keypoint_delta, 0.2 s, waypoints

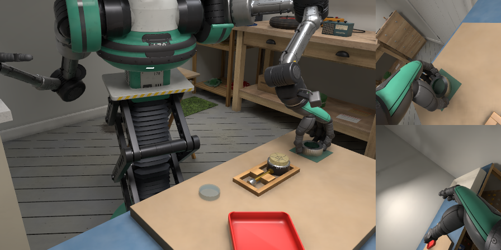R -363 149 617, 92 -11 -37, -37 -4 -93, 96, tips 15 -12 123, 21 106 124, 4 106 125, -13 107 122, -28 104 102. L 323 389 724, 0 100 0, -96 0 -28, 54, tips 16 -12 124, 21 -81 125, 3 -81 125, -12 -77 122, -28 -79 109. Base. Camera 1248, 0 41 91, 100 -1 0

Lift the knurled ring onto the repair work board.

R501500499500500501500500501 L501505500486500497512501505t500507500i500492500m500492500r500492500l501493500 B500500500
